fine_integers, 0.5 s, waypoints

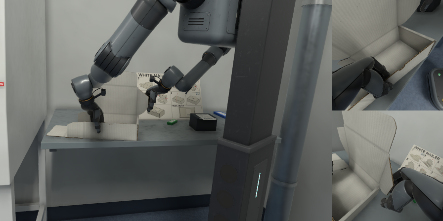R 444 -79 938, 19 18 -96, 90 -42 10, 26, tips 16 26 124, 26 70 125, 6 68 124, -14 68 121. L 516 146 843, -33 5 -94, -58 77 25, 0, tips 18 -39 122, 24 -54 122, 6 -53 122, -13 -51 119. Base. Camera -470 831 1224, 64 -74 -22, -74 -67 8
44418,-7906,93817,-25723,-16704,-4032,2647,1628,2595,12358,2559,6980,12511,560,6803,12435,-1445,6800,12140,51560,14578,84275,9385,-26689,-2369,0,1812,-3896,12193,2414,-5361,12209,560,-5322,12156,-1294,-5074,11912,0,0,0

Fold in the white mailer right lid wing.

49873,-3122,93475,-27093,-16096,-5107,2530,1636,2585,12360,2562,6722,12420,560,6778,12455,-1412,6806,12136,51393,14636,83424,9308,-26623,-2428,0,2030,-6417,10990,2317,-4287,11783,560,-5147,12093,-1307,-5042,11898,1,0,-2
